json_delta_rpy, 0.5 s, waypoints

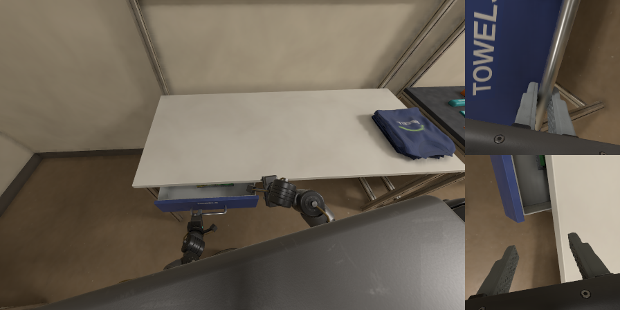R 378 -226 931, 47 -5 -88, 88 -10 47, 65. L 419 82 704, 80 -16 -58, -57 11 -82, 14. Base. Head -14 54. Camera 119 -18 1603, 56 -14 -81, -25 -97 0

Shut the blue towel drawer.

{"right": {"position": {"x": 0.7, "y": 0.2, "z": -0.3}}, "left": {"position": {"x": 54.4, "y": -10.1, "z": -0.1}, "rotation": {"roll": 0.1, "pitch": 0.0, "yaw": 0.0}, "grip": 0.08}, "head": {"pan": -0.1, "tilt": 0.0}}
